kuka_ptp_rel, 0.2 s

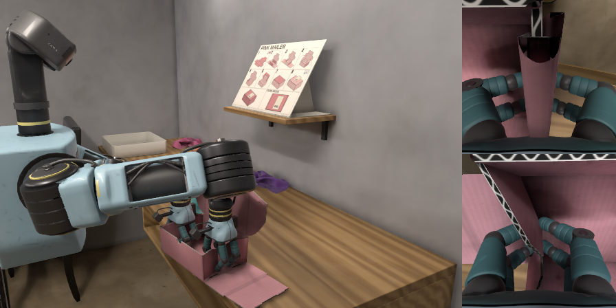R joints 101 26 -118 101 96 -66 -29, 444 -81 15, 0 0 -100, -17 98 0, 0, tips 18 -8 128, 19 6 128, -19 7 128, -19 -8 128. L joints 51 35 -66 111 60 -100 -13, 408 105 -3, 1 0 -100, -17 98 0, 5, tips 19 10 107, 19 -11 107, -19 -11 107, -19 11 106. Torso joints 631. Base. Camera 42 -861 528, 47 85 -24, 87 -49 0

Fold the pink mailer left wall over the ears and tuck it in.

R: PTP_REL {A1 0.14, A2 0.23, A3 -0.10, A4 0.74, A5 -0.34, A6 0.16, A7 2.95}
R: SET_middle({middle_x 0.0, middle_y 1.1, middle_z 0.5})
L: PTP_REL {A1 0.66, A2 -0.23, A3 -0.14, A4 -1.41, A5 0.41, A6 0.54, A7 -3.53}
L: GRIP(0.0)
